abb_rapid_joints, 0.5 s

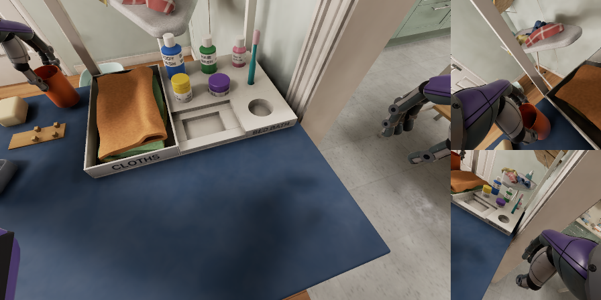R joints 113 87 -61 144 80 -71 39, 405 -228 122, 0 0 -100, 94 35 0, 34, tips 15 22 124, 21 71 126, 4 71 125, -12 72 122. L joints -22 93 62 107 69 -64 42, 521 451 87, 0 0 -100, -95 -31 0, 49, tips 15 -13 125, 24 -77 125, 6 -76 125, -10 -40 60. Torso joints 266. Base. Head 8 56. Camera 198 10 356, 55 8 -83, 14 -99 0
T_ROB_R: MoveAbsJ [113.4,87.0,-60.6,143.7,80.4,-70.7,39.2], vmax, fine, tool0;
T_ROB_R: g_MoveTo 33.8;
T_ROB_R: Set_thumb [14.9,22.3,124.4];
T_ROB_R: Set_index [20.9,70.9,125.6];
T_ROB_R: Set_middle [3.9,71.4,125.5];
T_ROB_R: Set_ring [-12.2,71.7,121.7];
T_ROB_L: MoveAbsJ [-21.7,92.8,61.8,107.2,68.5,-64.3,42.5], vmax, fine, tool0;
T_ROB_L: g_MoveTo 48.8;
T_ROB_L: Set_thumb [14.8,-12.7,124.6];
T_ROB_L: Set_index [23.8,-76.7,125.5];
T_ROB_L: Set_middle [6.2,-76.2,125.3];
T_ROB_L: Set_ring [-9.7,-40.4,60.1];
Set_torso [266.5];
Set_base [0.0,0.0,0.0];
Set_head [7.9,56.0];

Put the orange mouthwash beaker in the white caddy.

T_ROB_R: Set_thumb [14.8,21.6,124.5];
T_ROB_R: Set_index [20.9,70.8,125.7];
T_ROB_R: Set_middle [3.9,71.6,125.6];
T_ROB_R: Set_ring [-12.4,71.2,121.9];
T_ROB_L: MoveAbsJ [-14.9,92.7,65.7,108.6,74.4,-73.5,37.7], vmax, fine, tool0;
T_ROB_L: g_MoveTo 34.2;
T_ROB_L: Set_thumb [15.9,-31.5,122.4];
T_ROB_L: Set_index [22.7,-67.4,124.2];
T_ROB_L: Set_middle [6.2,-66.9,123.1];
T_ROB_L: Set_ring [-9.7,-41.4,57.1];
Set_head [7.9,55.9];
